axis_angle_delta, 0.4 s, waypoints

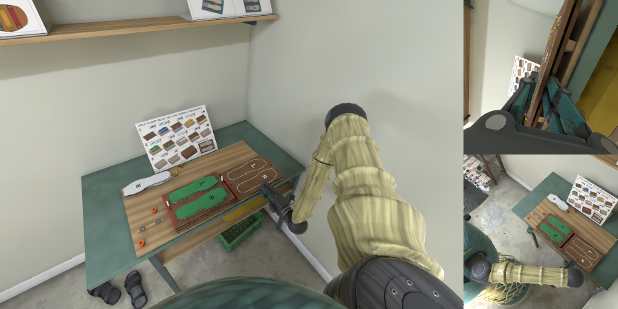R 604 -455 46, 99 10 0, 0 0 -100, 21. Base. Camera 125 -36 844, 67 -32 -67, -43 -90 0

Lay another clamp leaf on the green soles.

position: 0.4 0.1 -0.1; gripper: 0.0
